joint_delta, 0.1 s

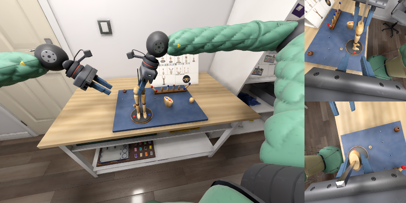R joints 117 52 -103 131 -70 62 -6, 566 -89 203, 5 40 -92, 99 -13 0, 33. L joints 96 54 -84 126 -60 55 -31, 586 50 219, -9 -71 -70, -99 14 -2, 35. Torso joints 459. Camera 142 -25 487, 73 -22 -65, -29 -96 0

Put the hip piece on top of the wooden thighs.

R497500498501496498501490
